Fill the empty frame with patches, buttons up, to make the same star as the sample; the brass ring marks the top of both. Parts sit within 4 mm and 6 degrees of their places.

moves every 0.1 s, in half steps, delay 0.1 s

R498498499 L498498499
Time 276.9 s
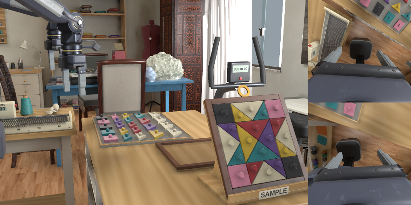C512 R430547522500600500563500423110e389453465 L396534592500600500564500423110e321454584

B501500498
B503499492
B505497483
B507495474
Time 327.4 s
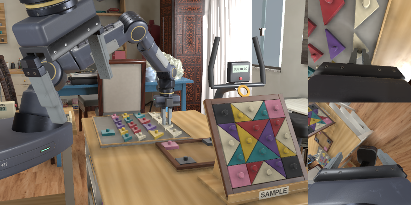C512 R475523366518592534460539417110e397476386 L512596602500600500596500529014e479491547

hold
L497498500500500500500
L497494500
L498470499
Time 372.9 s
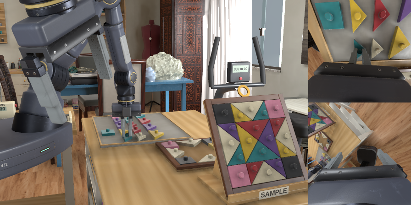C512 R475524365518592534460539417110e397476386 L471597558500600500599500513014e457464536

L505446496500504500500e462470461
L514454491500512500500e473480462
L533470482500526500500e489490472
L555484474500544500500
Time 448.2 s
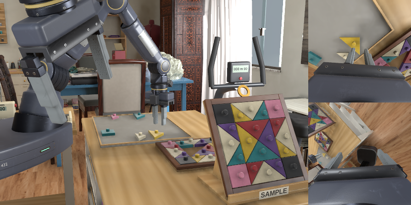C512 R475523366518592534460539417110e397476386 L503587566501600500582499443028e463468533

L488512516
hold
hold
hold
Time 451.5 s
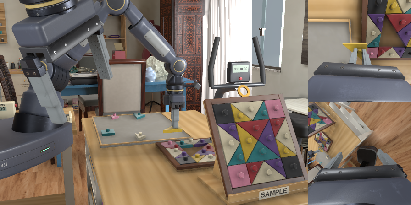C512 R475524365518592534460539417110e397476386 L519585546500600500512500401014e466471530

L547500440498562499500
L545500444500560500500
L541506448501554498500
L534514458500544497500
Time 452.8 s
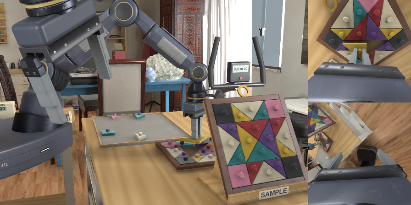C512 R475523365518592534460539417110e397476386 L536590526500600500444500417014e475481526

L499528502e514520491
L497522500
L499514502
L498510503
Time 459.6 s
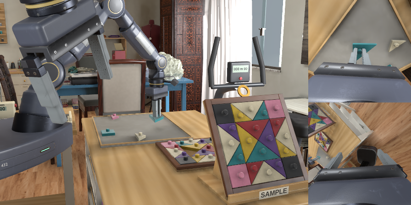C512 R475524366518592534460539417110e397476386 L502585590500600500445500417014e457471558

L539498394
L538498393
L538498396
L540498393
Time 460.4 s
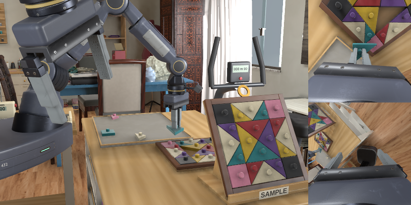C512 R475524365518592534460539417110e397476386 L520585543500600500444500417014e465470537

L537502398
L535506406
L529514424
L520518447
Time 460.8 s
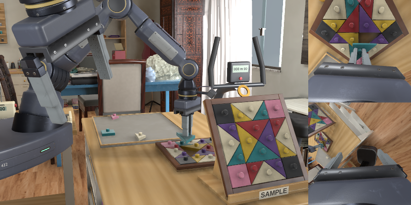C512 R475524365518592534460539417110e397476386 L528586522500600500444500417014e470474525

L509512472
hold
hold
hold
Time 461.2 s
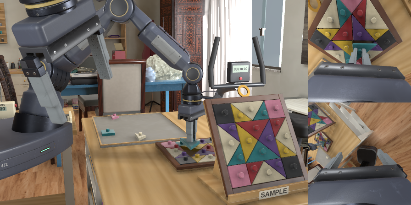C512 R475523365518592534460539417110e397476386 L530589516500600500444500417014e472477521

hold
L499514502
L499528502500498500500
L499530502
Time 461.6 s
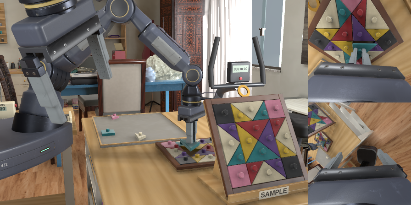C512 R475524365518592534460539417110e397476386 L530591516500600500445500417014e473478521

L499520502
L497514500
L497510500
L497506500
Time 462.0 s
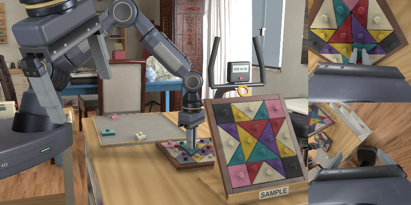C512 R475524365518592534460539417110e397476386 L530596516500600500445500416014e475481520

L500502500500500500514
L500500500
hold
hold
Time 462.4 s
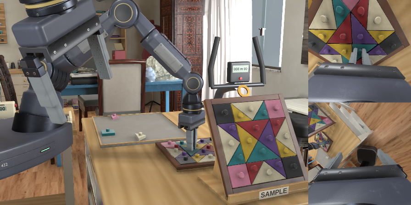C512 R475524365518592534460539417110e397476386 L531596516500600500445500416014e476482520

hold
hold
L497494500
L497470500
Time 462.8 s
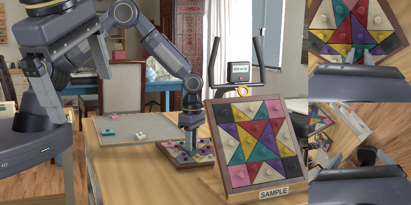C512 R475524365518592534460539417110e397476386 L531596516499600500445500416028e476482520

L499444502501500498540
L499420502500500497540e467460500
L497406500500500500540
L498400499500500500540
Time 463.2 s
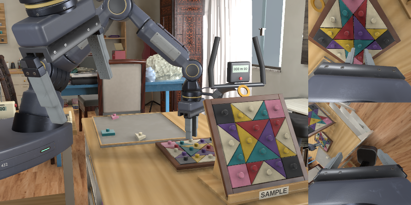C512 R475523365518592534460539417110e397476386 L531583516500600500445500416035e471475521

L500402500500500500528
L499416502
L497438500
L497468500
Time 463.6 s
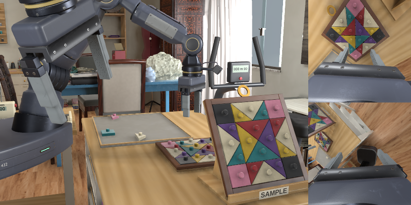C512 R475524365518592534460539417110e397476386 L531564516501600500445500416068e463467523

hold
L499498502
hold
hold
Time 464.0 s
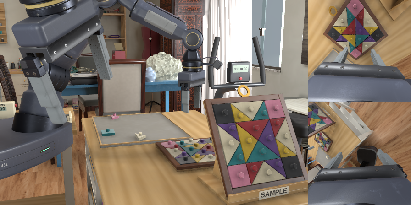C512 R475524365518592534460539417110e397476386 L531561516500600500445500416070e461466524

hold
hold
hold
hold
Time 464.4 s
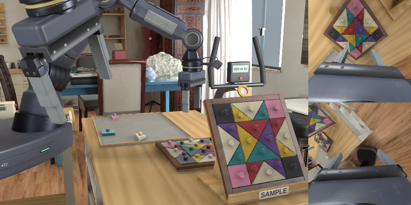C512 R475524365518592534460539417110e397476386 L531561516500600500445500416070e461466524

hold
hold
hold
hold
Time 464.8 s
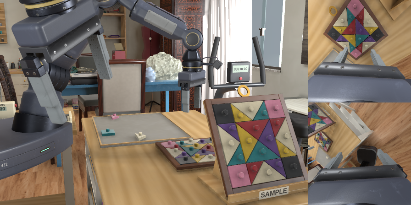C512 R475524365518592534460539417110e397476386 L531561516500600500445500416070e461466524

done
